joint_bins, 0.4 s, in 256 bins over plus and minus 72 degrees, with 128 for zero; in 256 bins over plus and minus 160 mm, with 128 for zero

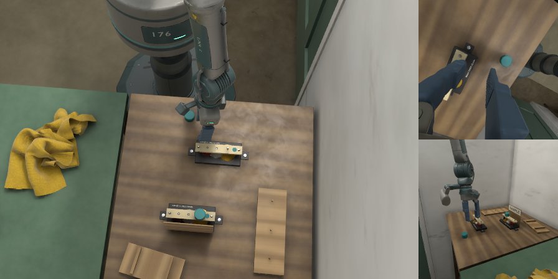R joints -11 41 126 -24 16 -52, 444 53 80, -1 -12 -99, -100 7 0, 44. Torso joints 275. Base. Camera 925 -16 1315, -32 6 -94, 18 98 0

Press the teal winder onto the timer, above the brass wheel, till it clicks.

113 132 132 81 147 181 133 128 128 128 128
